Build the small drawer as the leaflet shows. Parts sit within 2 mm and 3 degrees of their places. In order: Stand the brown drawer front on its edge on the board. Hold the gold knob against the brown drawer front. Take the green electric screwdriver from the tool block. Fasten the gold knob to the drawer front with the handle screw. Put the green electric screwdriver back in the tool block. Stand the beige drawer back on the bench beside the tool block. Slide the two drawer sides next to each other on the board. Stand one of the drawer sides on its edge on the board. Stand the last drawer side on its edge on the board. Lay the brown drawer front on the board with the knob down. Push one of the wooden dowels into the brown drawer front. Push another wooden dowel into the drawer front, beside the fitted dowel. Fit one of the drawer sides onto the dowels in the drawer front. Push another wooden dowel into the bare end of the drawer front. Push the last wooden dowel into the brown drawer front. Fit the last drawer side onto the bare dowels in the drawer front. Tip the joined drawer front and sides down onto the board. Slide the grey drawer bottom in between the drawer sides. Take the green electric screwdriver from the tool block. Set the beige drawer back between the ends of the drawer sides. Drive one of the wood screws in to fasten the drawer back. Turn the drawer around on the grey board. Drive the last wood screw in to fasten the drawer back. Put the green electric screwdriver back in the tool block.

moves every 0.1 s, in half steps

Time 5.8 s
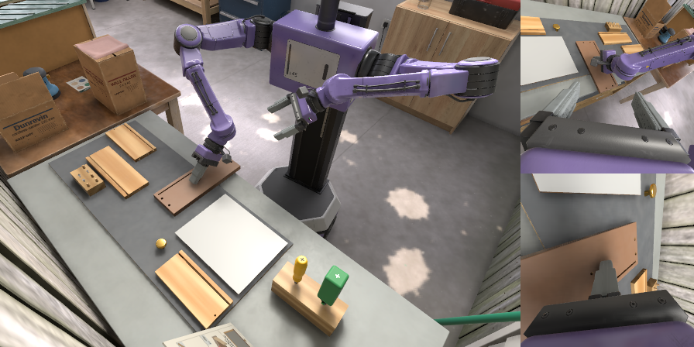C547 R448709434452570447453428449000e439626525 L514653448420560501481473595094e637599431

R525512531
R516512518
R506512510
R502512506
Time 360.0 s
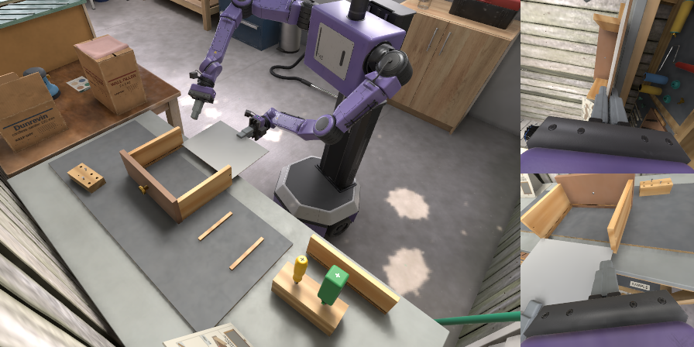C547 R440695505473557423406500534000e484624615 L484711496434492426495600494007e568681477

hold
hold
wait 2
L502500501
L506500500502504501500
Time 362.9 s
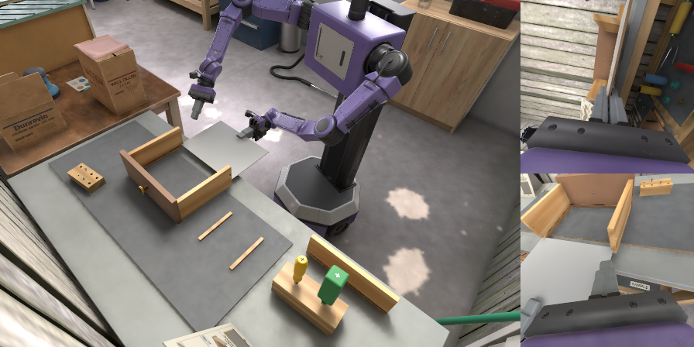C547 R440695505473557423406500534000e484624615 L484711495432493427495600495007e569681475

hold
hold
R498498495500506500513e499492491
R494494487500512500526e498492484 L500498500
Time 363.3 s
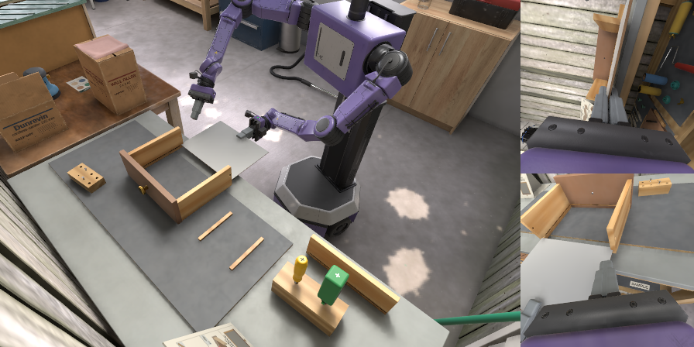C547 R439695505471557423406500535013e484624615 L484711495432493427495600495007e569681475

R491484473500522500500e496522488 L499498497
R484478464500532500513e495546492
R479474460500540500500e495552479 L499500497e501500498
R475472458500542500500e495536462 L497500497e504504500
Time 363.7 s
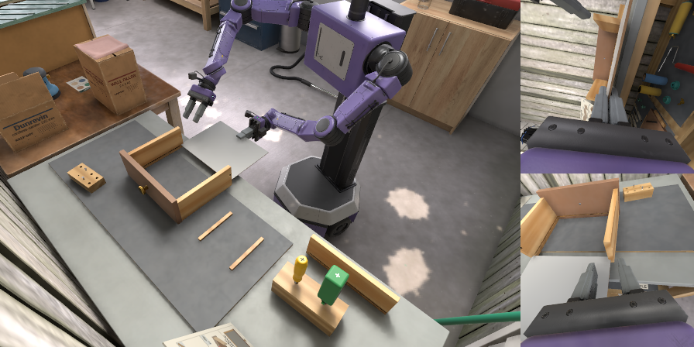C547 R436691498457558431415501553039e484629612 L484711495432493427495600495007e569681475

R474476456499538502500 L498500495497502501500e505502498
R469486452499532502500
R464502450499522502500 L500498496
R457516449500514500500 L497498497
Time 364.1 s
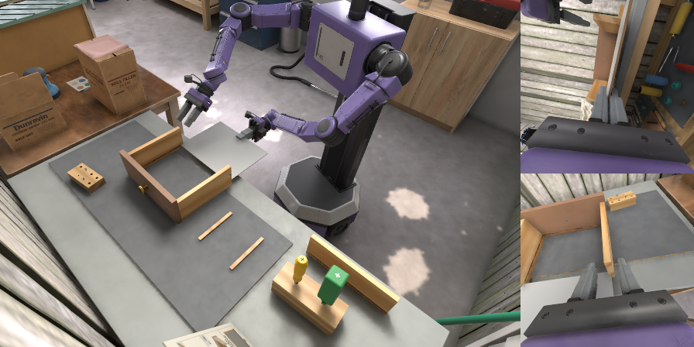C547 R430690489444557440427500568039e483632601 L484711494432493427495600494007e569681474

R458526454 L498498495
R463530458 L498500495
R469528464
R473526470 L499500497
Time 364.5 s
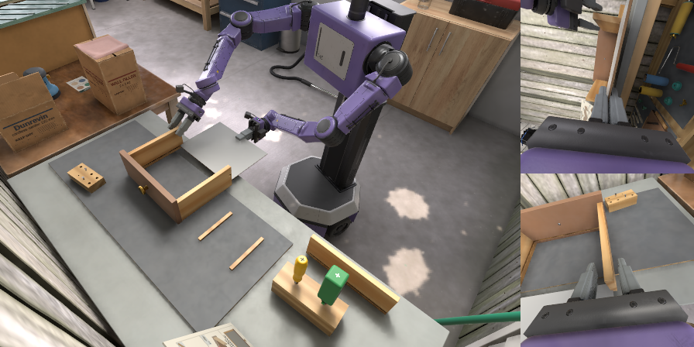C547 R424694482444558441428501570039e484636589 L483711493432492428495600494007e569681474

R478520479 L499498497
R486514486 L498498495500502500500
L495498492
R499502497499500502461 L492500488
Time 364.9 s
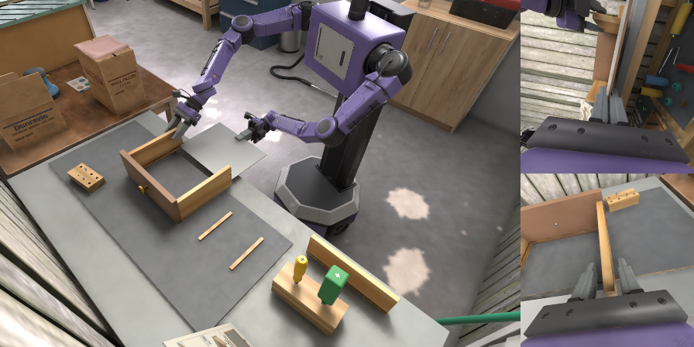C547 R421697479444558441428500569039e486638584 L483711492431493428495600495007e569681473

R500500500 L485500484
L477500476
L469498469
L464498460
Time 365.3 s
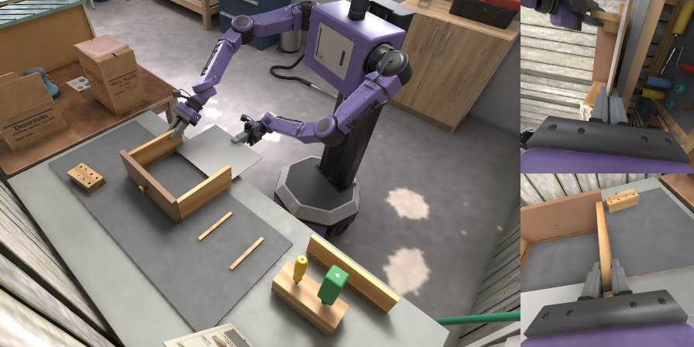C547 R421697479443557441428500569019e486639584 L478711487431493428495600495007e568679472

L458498454501500498500
L452500447
L448500446503500497500e491490496
L447502443503500497500e491492501
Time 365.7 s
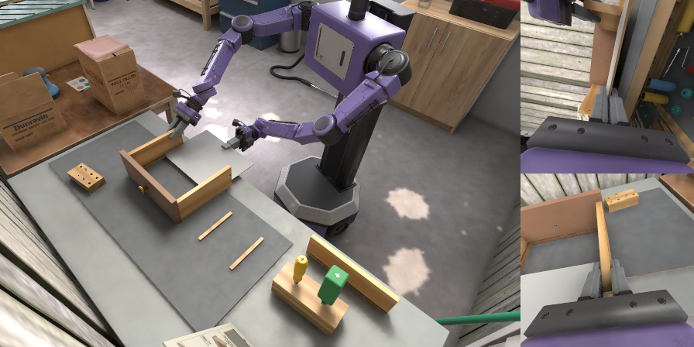C547 R421697479443557441428500569019e486639584 L469712478431494428496600496007e566677471

L445500442504500495500e488490504
L443500442504500495500e484486509
L445500442e482486513
L450502447503500497500
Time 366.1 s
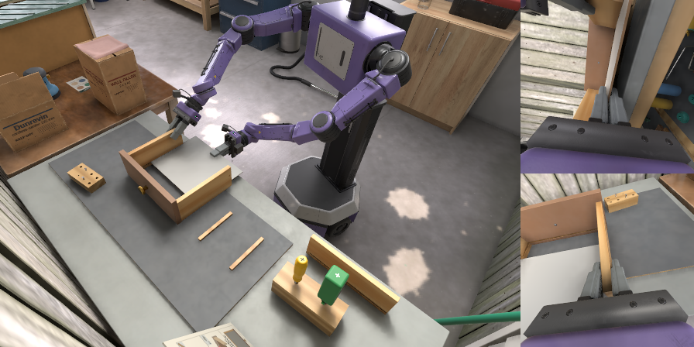C547 R421697479443557441428500570019e486639583 L459712467431497428498600498007e564674473

L458502454
L463502462
L476502474
L485502484
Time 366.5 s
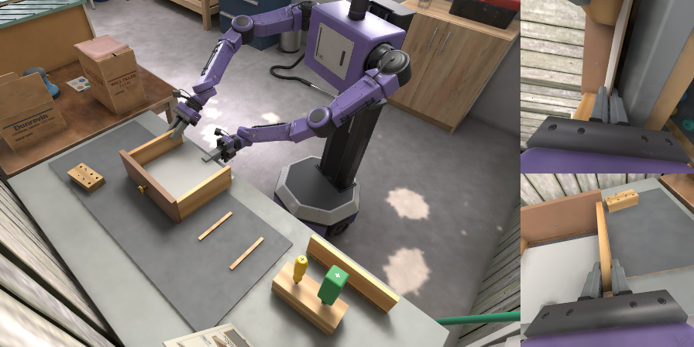C547 R421697479443557441428500570019e486639583 L453712461431498428499600499007e560672476

L493502491
hold
hold
L500500500
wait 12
L500500500500500500510
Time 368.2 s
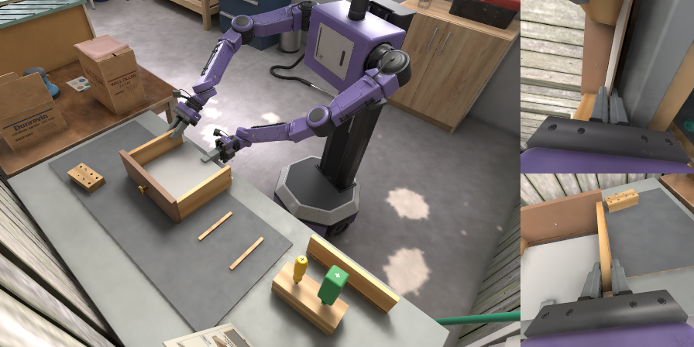C547 R421697479443557441428500569019e486639584 L452712460431498428499600499007e560672477

L500500500500500500503
hold
L500502500500500500505
hold
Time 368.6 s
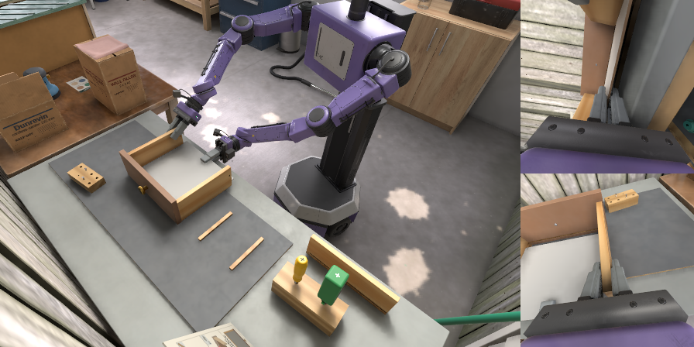C547 R421697479443557441428500570019e486639584 L452712460431498428499600499013e560672477

L501500498
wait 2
L500500500
L502500501
L505500504
L513500511500500500500
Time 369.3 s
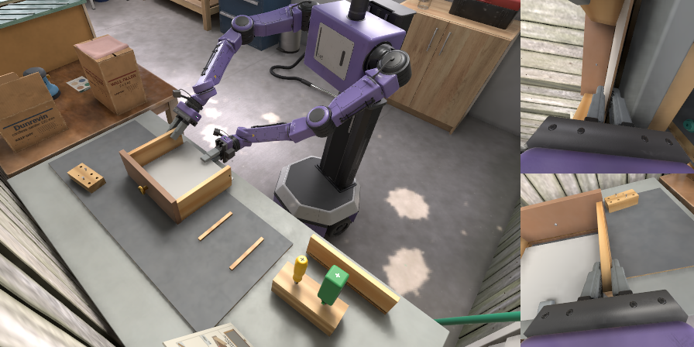C547 R421697479443557441428500570019e486639584 L452711461431498428499600499014e560672476

L520500521
L528500528501500498500
L531500531
L531500531
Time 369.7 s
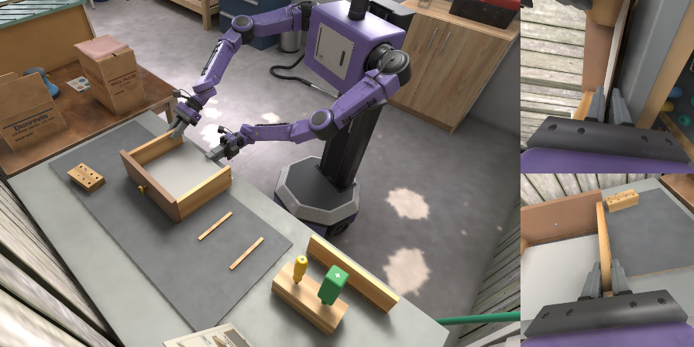C547 R421697479443557441428500570019e486639584 L457711465431499428500600500015e562673473

L526500527500500500494
L520498521
L513496511500500500493
L505494504
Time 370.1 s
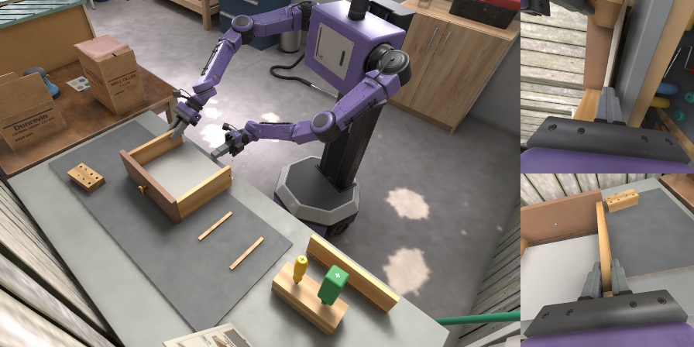C547 R421697479443557441428500570019e486639583 L461711469430500428500600500000e564673471

hold
L499494502
hold
L500496500
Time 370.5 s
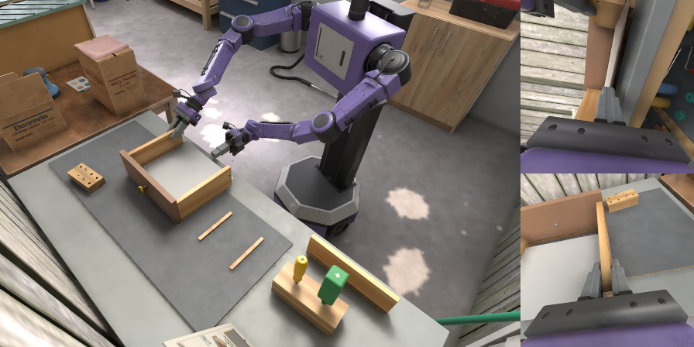C547 R421697479443557441428500570019e486639584 L461710470430500428500600500000e563673470

hold
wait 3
L498500495
L493500491
L485500484
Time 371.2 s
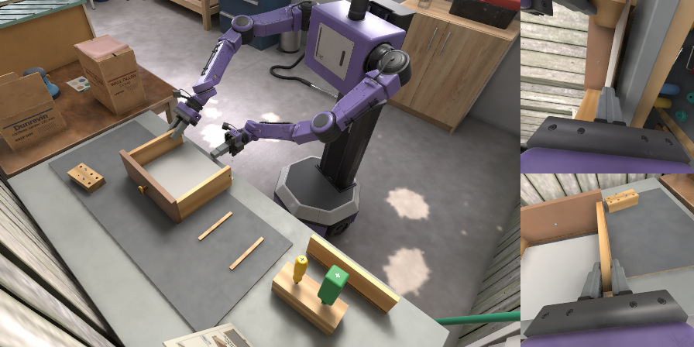C547 R421697479443557441428500570019e486639584 L460710468430499428500600499000e563673470

L480500479502500501500
L476500474
L475500471
L478500474
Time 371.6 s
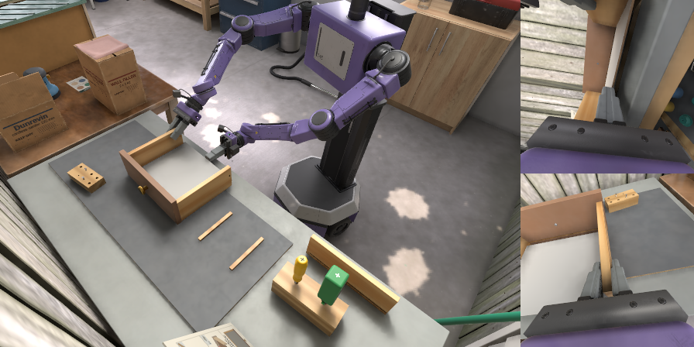C547 R421697479443557441428500570019e486639584 L456710464431500428499600500000e562672472

L480500479
L483500483
L487500484
L491502490
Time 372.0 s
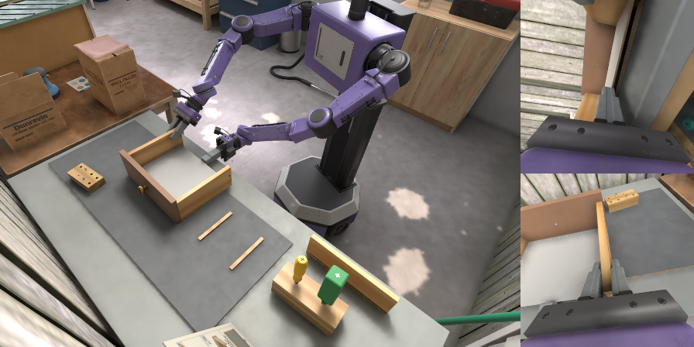C547 R421697479443557441428500570019e486639584 L453710461431500428500600500000e560671474

L494500493
hold
hold
hold
L504504501e506508502
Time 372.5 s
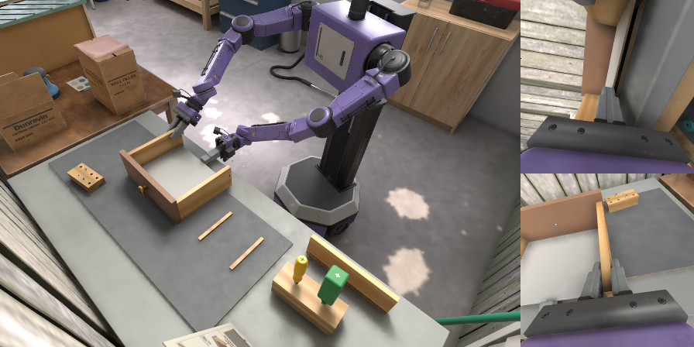C547 R421697479443557441428500570019e486639583 L452710460430500428499600500000e560671474

L510502508e508510497
L524500522
L536494535
L547490546
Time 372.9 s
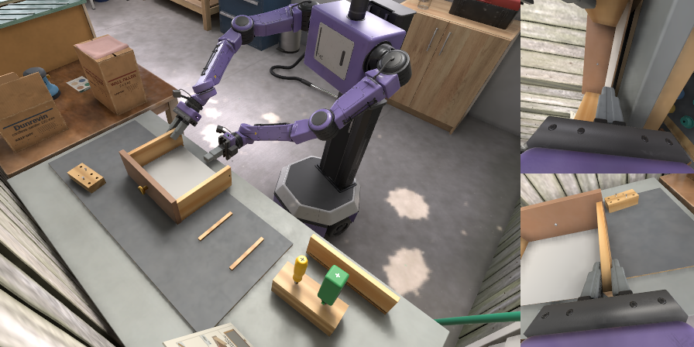C547 R421697479443557441428500569019e486639583 L455710463430500428500600500000e562672472

L554486549504498500500
L557480535511498500500
R501500498 L554476514521500502500e532502444
R503500493500504500500 L550472487530500501500
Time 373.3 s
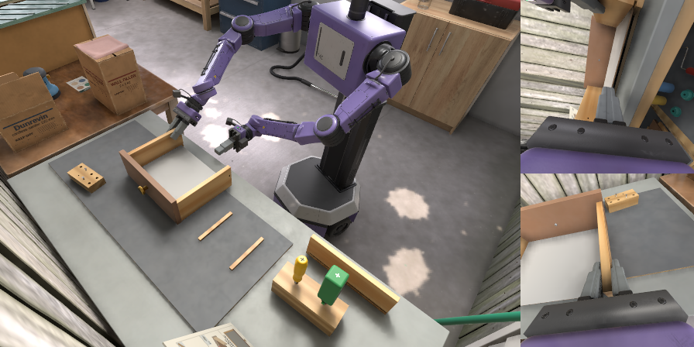C547 R421697479443557441428500569019e486639583 L466707471430505428500600507000e567673464

R503500486500510500500 L548468469538500502510
R506500479500516500500 L546466458542500501508
R506500472501522498500 L546464453544502502504
R507500471500524500500 L544464453546502503500
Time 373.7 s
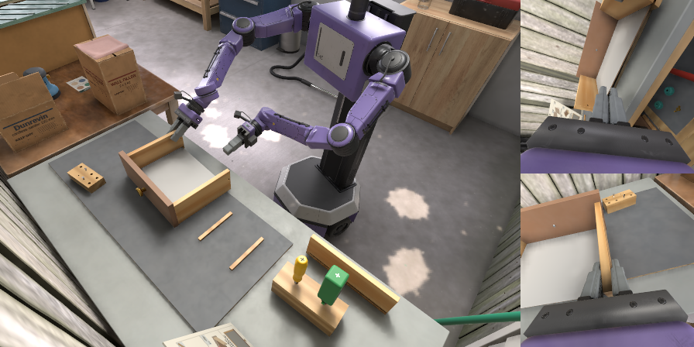C547 R422697476439557445433500575019e487639579 L474701464430522432500595532013e576670449

R507500471500526500500 L545464455546502503509e569482437
R506500472502526501500 L544464457544500502500e571484444
R506500472502526501500 L544464459544500502508
R506500472502524501500 L544464459545502500500
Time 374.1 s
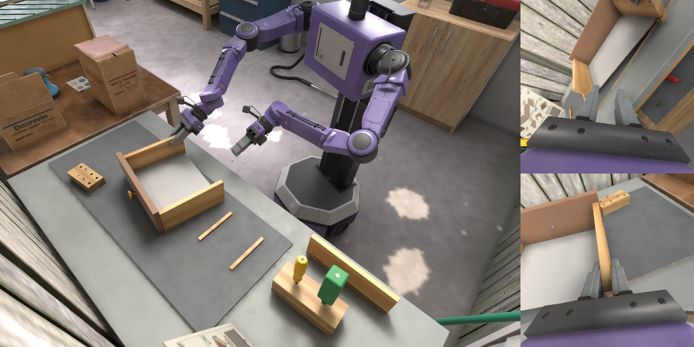C547 R423697471431557455445501584019e491640569 L483694456429540442499582558030e589667438

R506500474502524501500 L544464459545502500508
R507500477502522501500 L544464459544502502500
R505500481502518501500 L544464459544502502507
R504500489502514501500 L545464461544502502500
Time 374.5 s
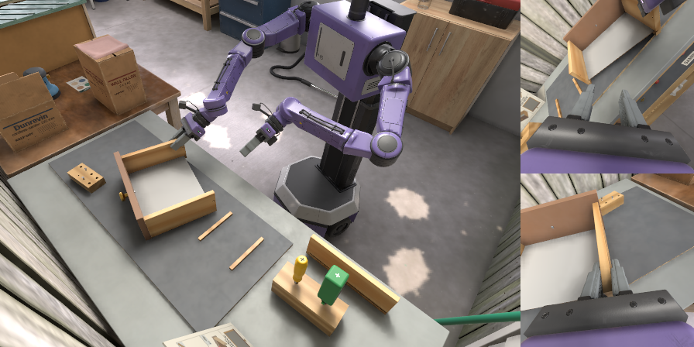C547 R424697466427557463455501589019e498642559 L490689450428552455499565576045e603661430

L545462461545502500500e578466474
R500500500 L545462461545502500500e577458478
L544462463545502500500e577444478
L544460463545502500500e576430480
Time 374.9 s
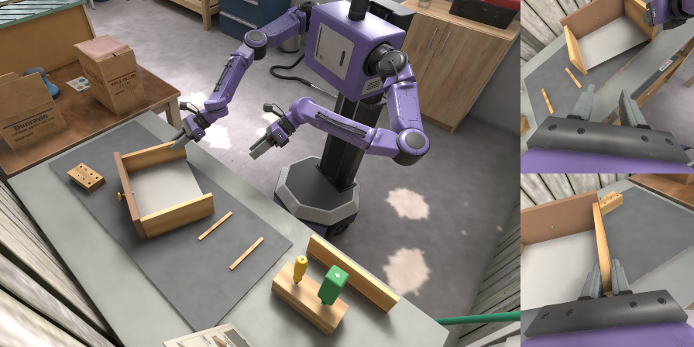C547 R425697465426557465458500591019e499642557 L498682443427562472500541591045e617653425

L544460463545502500500e572420485
L542462463545502500500e569428492
L539464466540500501500
L532472474532500500500
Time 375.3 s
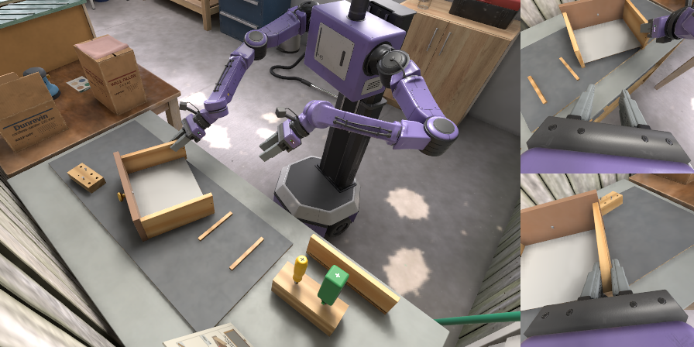C547 R425697465426557465458501591019e499642557 L507673435426567493501511599045e630640424

L522480483523502500500
L512490490
L504496495506500500500
hold
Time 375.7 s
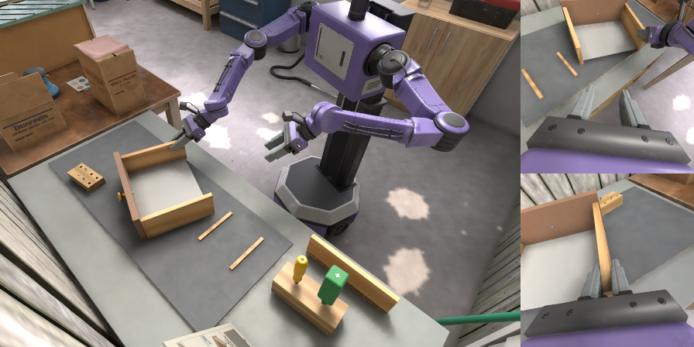C547 R425697465426557465458501591019e499642557 L510671433426567501501500600045e634637424

hold
hold
R499500502502504501507 L507496498499496502500
R499500502502504501516 L517490494499492504500
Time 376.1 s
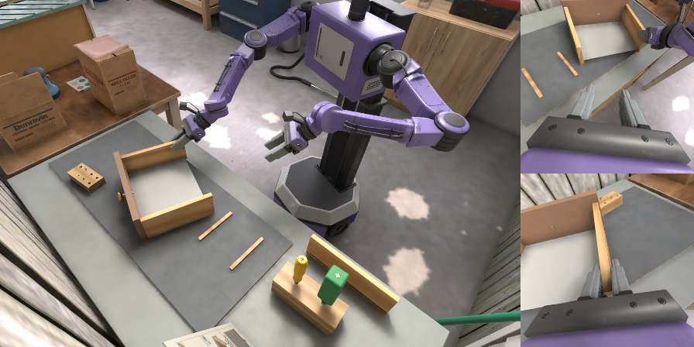C547 R425697465425557466458500591033e499642557 L511670433426567500500500600045e635637424

L531482486499484508500
R502500501500502500505 L541474482498476512500
R506496502 L548470480499472515500
R510492506 L550468481499472513500
